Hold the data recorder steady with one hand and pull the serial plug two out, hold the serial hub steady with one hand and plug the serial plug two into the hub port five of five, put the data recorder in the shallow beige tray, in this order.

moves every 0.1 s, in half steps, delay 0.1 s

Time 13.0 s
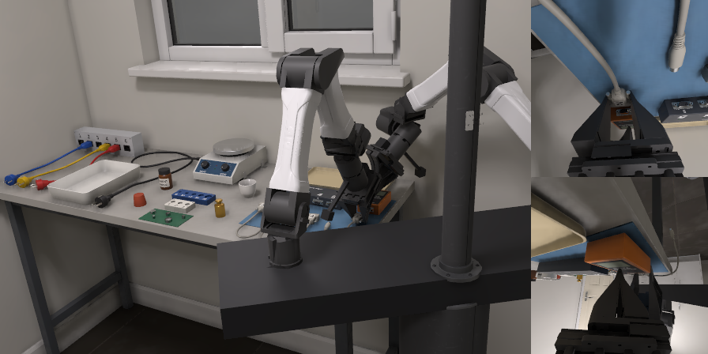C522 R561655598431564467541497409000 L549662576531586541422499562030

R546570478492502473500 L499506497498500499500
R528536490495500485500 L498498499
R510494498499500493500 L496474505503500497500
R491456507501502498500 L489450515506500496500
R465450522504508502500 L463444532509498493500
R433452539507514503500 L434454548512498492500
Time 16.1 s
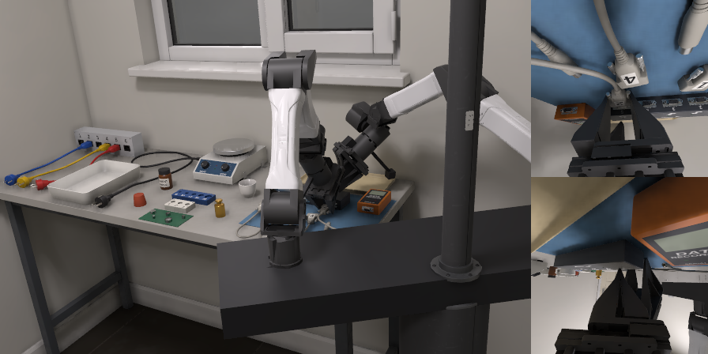C522 R538653604424561476529499404000 L529661593533581549419498558030

R516548487492502488500
R520554484491504485500
R520556484
R521556485
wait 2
R557604468483504469500 L497502512503502503500
R591652449474506450500 L501504509500504504500
R622694421463506432500 L505500515503502503500
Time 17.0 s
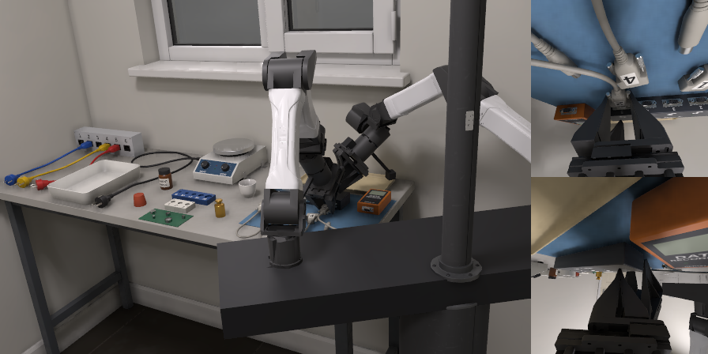C522 R539654605425562477528498404000 L530661593533581549419498559030

R650728403457508417500 L511492526507500499500
R652734402459508417500 L525472554520502493500
R653734404461510418500 L544446581533502488500
L565406614552496479500
L586366641570492469500
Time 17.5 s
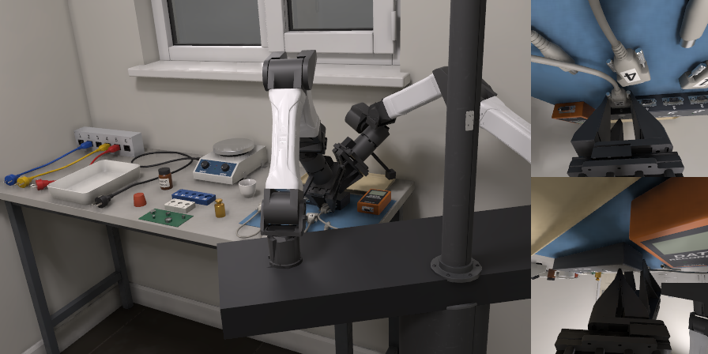C522 R539655604426563476529496404000 L531661594534580549419498558030

R656730399 L589358644573494466500
R656728399 L585360642574506468500
L574374644573532477500
L564386647572554485500
L562388646570554484500
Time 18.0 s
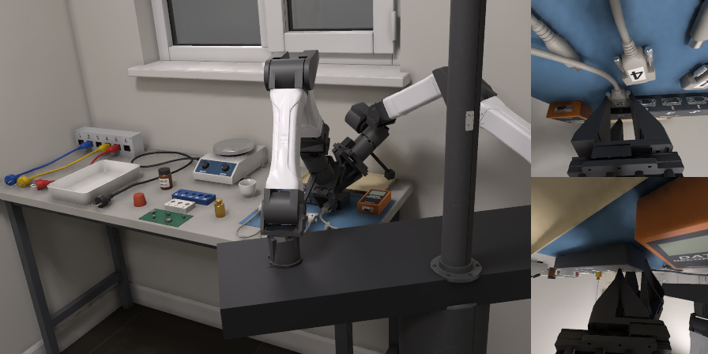C522 R539656605426563476529497404000 L531661595532580551417497556030

L566386643569534479500
L575374640570500469500
L584362635570474462500
L584360635572474463500
L579362636574494468500
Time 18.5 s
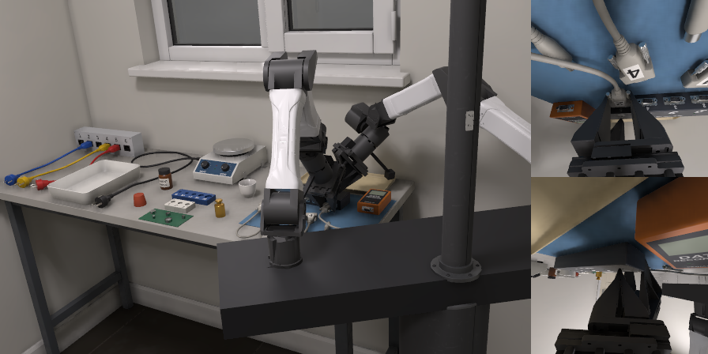C522 R539656605426563476529497404000 L532661595533580551417499556030

L568374637570528478500
L558386640570550484500
L556388641568550483500
L558386640567534481500
L568374637569508475500
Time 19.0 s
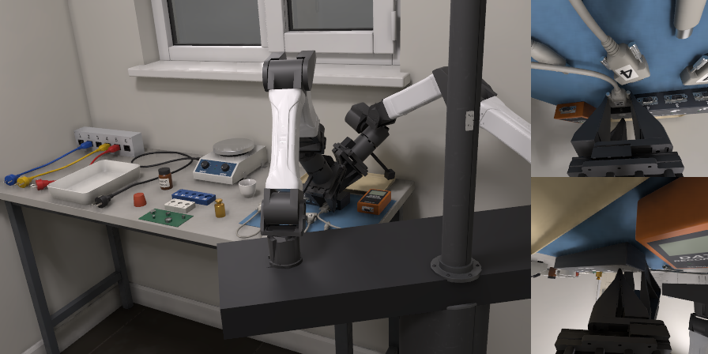C522 R539656605426563476529497404000 L531661596539579547424498566030

R650716403458508419500 L567372628566490472500
R609662433470506444500 L540422584539486484500
R569608460478506465500 L508476534512492498500
R560596467480506470500 L484502491497498507500
R560598465481506468500 L469518456486498512500
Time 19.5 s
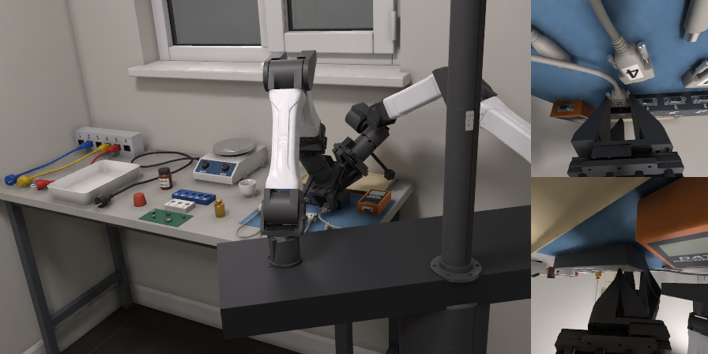C522 R539654605425561476529498404000 L531661595535580548419500559030

L465520450485496511500
L470522448
hold
hold
R543568479489504476500 L479508472490498509500
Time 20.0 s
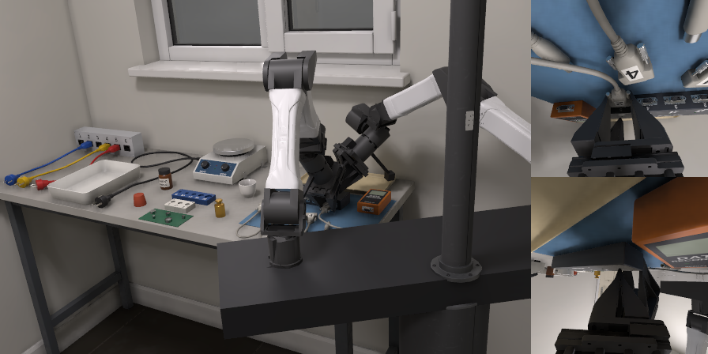C522 R538654605424560475530498405000 L531661595535580550419499559030

R527540488494502484500 L486498492497498503518
R524534489493502486500 L487496495498498504500
L489494495
R525536491
R524530495497504488500 L491494496
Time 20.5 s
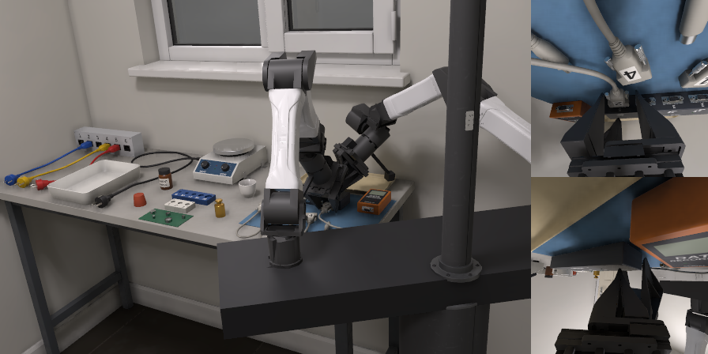C522 R538654604424560474531497405000 L530661595534580550419499559048

R520498500499502491500 L496476505502500501500
R520464500503502497500 L499456513504500500500
R535442484504502500500 L506436511
R553428466507502503500 L516422509505498498507
R575430445 L535418509505496498500
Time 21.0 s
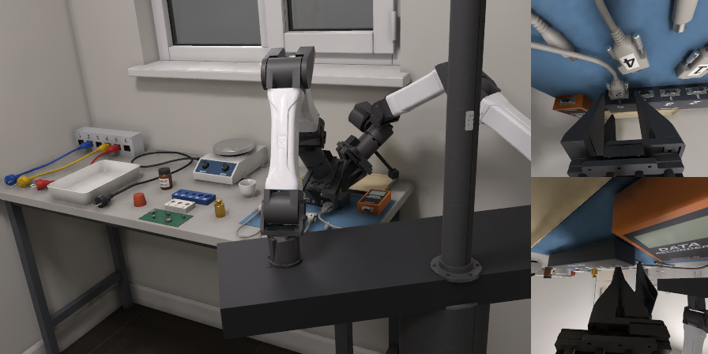C522 R542650601425560473531496405000 L530656594534580549419499559048

R591440428508500506500 L561422509505496498510
R602458413 L585448510503496499500
R605472405 L595472507500494500508
R605482401 L594484509
R602484402 L590490512502494501500
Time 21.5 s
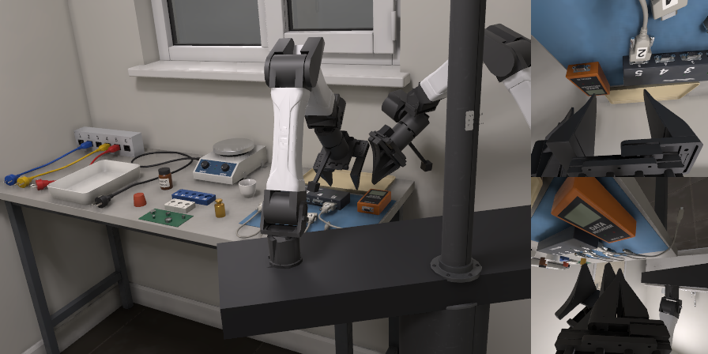C522 R561641585423559475530500405000 L544645596533579552417499556073

R597484409498500499500 L582498511499494502500
R590484416498500499500 L572502509499496502500
R575486432497500501500 L563506511502496501500
R562488441 L551510513503498497500
R547492455 L535522504503498499500
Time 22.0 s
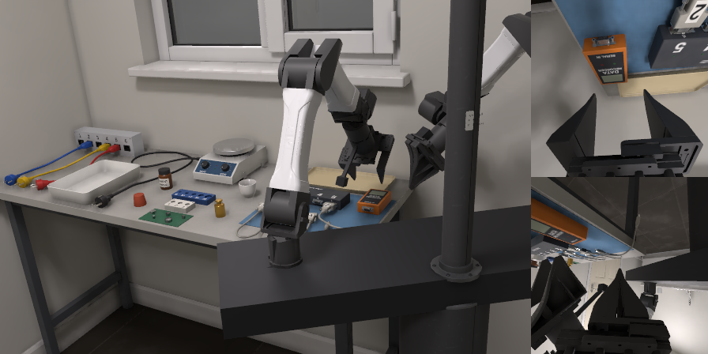C522 R579639568424560475530498405000 L559643598532578554415498553073

R535492463 L516530498500498500500
R521494476 L508526497
hold
R506496492 L502514494499500502500
R505496493
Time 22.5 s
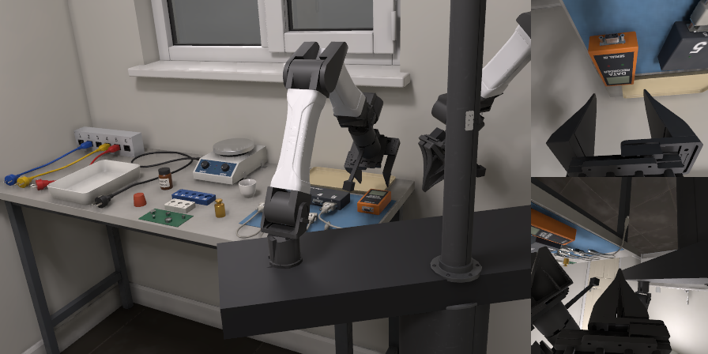C522 R585639563424560475530498405000 L563646599532577555415498553073

L500518494
L500528494499502502500
L502538496
L502550494501502503500
L502556494500502504500
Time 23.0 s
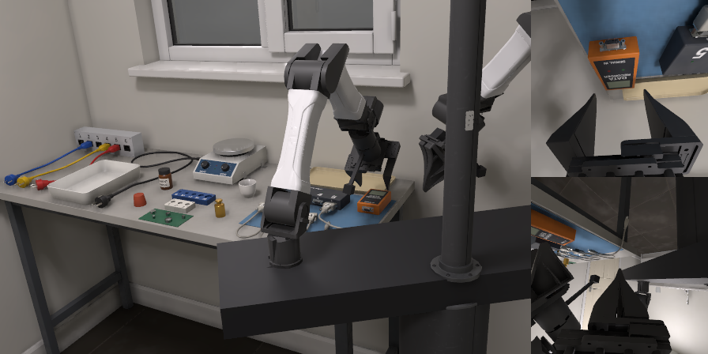C522 R585639563424560475530498405000 L563649599532577555415498553073

L500556494
L498552495
L498544495
L498538495
hold
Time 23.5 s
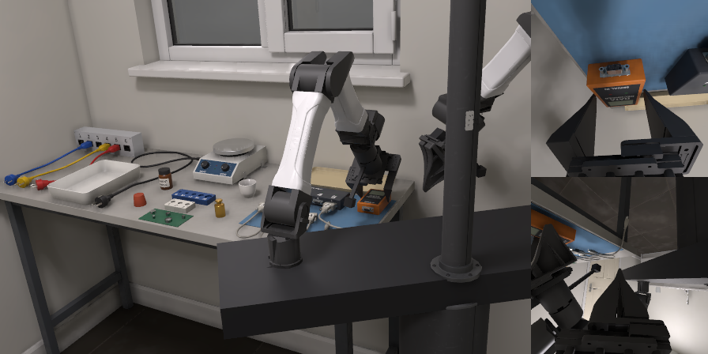C522 R585639563424560475530498405000 L563658598532577555416497553073

hold
hold
L498514495499502502460
L498514495499502502460
L500514494499502502460
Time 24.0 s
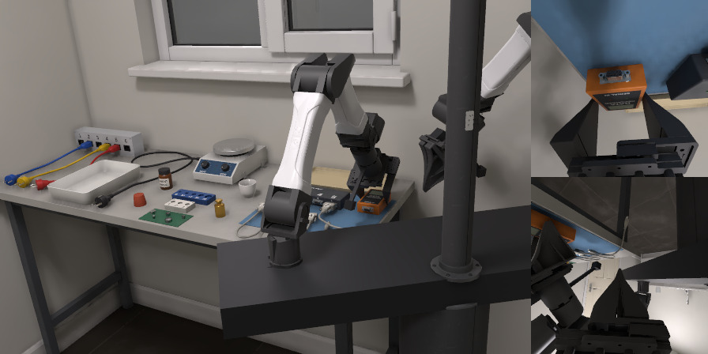C522 R585639563424560475530498405000 L563659599532577555416497553060

L500514494497500501490
L498514495497500501490
L498514495499500502490
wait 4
L508472506503502499500
L515432515509502495500
L514398523
L512376538
L517384572509500493500
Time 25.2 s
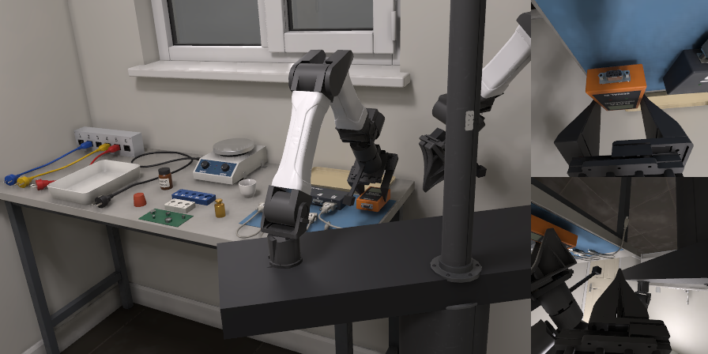C522 R585639563424560475530498405000 L562654598531579553416497554060

L521412604509500493500
L516446631507500494500
L511484639
L506518624500500500500
L501538605
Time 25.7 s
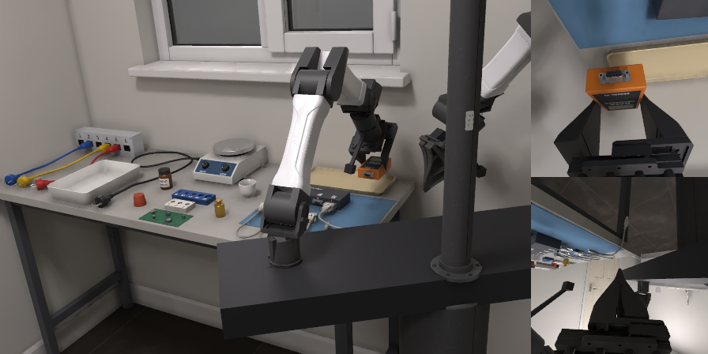C522 R585639563424560475530498405000 L566642619534576556416498554060

L503544586
L502540572
L504530558
L504520547
L503508534
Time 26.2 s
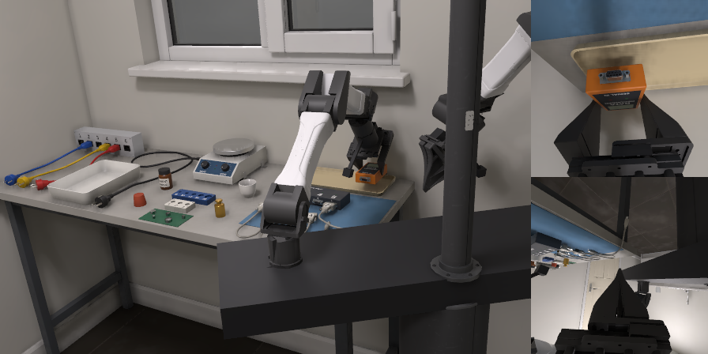C522 R585639563424560475530498405000 L566652633532578554416498554060

L501500522
hold
hold
L503496514508498497500
L503502512510498496500
L501524507
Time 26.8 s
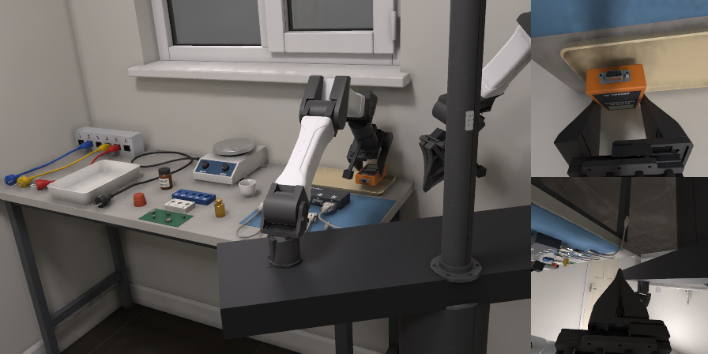C522 R585639563424560475530498405000 L567653636532577555415497553060

L496540498503498499500
L497528501
L500518506
L498520504
L497520501500498500515
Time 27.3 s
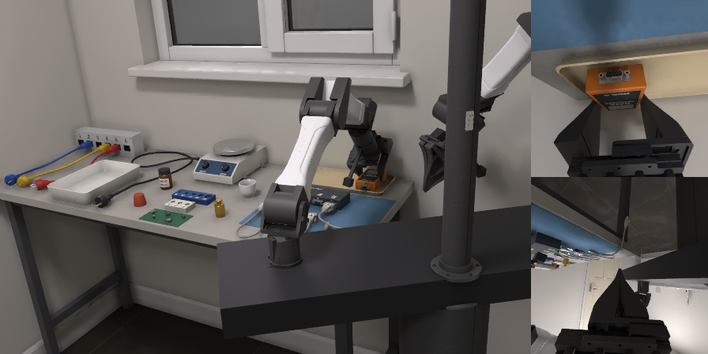C522 R585639563424560475530498405000 L567658636533576557415497553060

L500520500
hold
hold
L497512503
L492484499503498499500
L488454493505500498500
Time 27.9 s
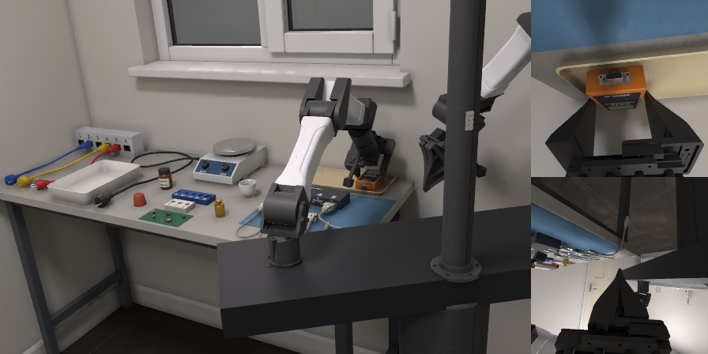C522 R585639563424560475530498405000 L566658636533576557415497553075

L482428477
L476406468506502496500
L469398461
L462404451508500497500
L462422447
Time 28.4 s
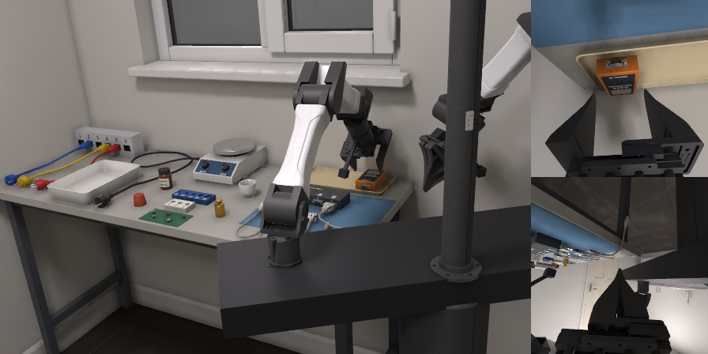C522 R585639563424560475530498405000 L562646629534575557416497553075

L466440447
L470458453
L473468460499502502500
L480478474
L488482486500500500500
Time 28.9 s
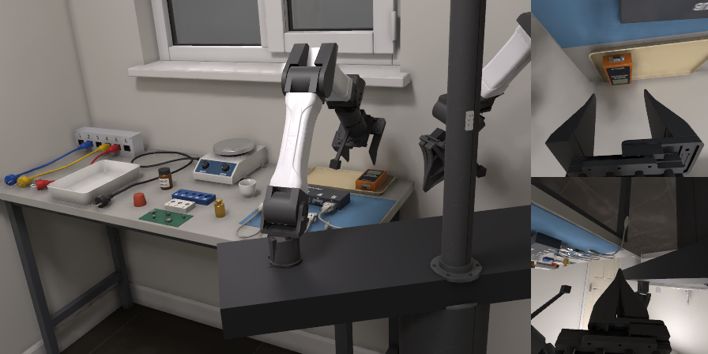C522 R585639563424560475530498405000 L556637619533575558416496553075

hold
hold
hold
hold
hold
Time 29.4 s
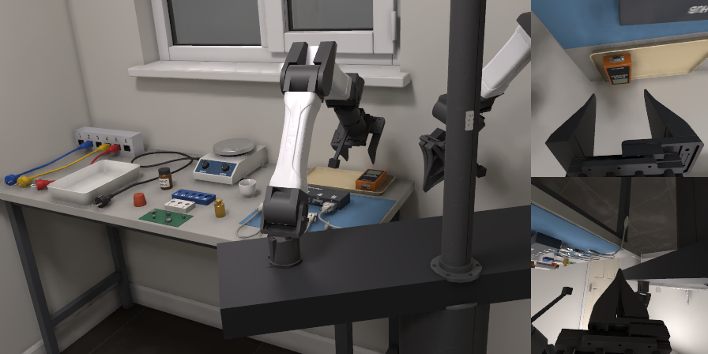C522 R585639563424560475530498405000 L556636618533575558416496553075

hold
hold
hold
hold
hold
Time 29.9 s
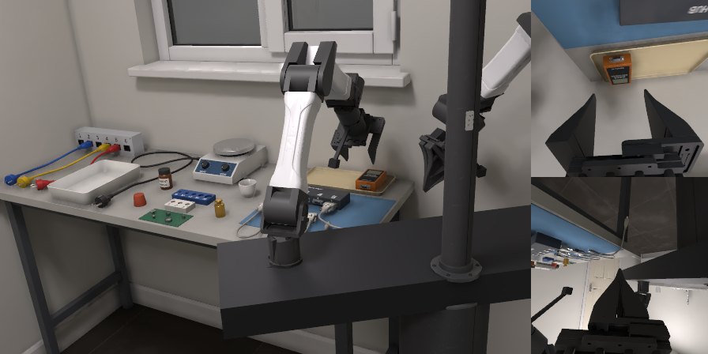C522 R585639563424560475530498405000 L556636618533575558416496553075

done
